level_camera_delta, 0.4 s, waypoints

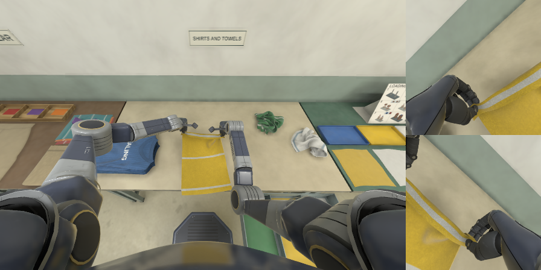R 122 695 499, 0 100 0, -8 0 100, 3, tips 19 40 123, 21 59 126, 4 58 125, -12 52 122, -27 55 110. L -117 695 524, 0 100 0, -10 0 -100, 0, tips 11 -42 122, 21 -55 124, 4 -57 126, -13 -51 122, -28 -53 109. Base. Head 0 54. Camera 1639, 0 82 58, 100 0 0

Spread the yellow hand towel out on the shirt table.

R500501524500500500497t498512495i500489496m500497499r500500500l500500500 L500501535501499500500t506488495i499507497m500506497l500500500 B500500500 E501500
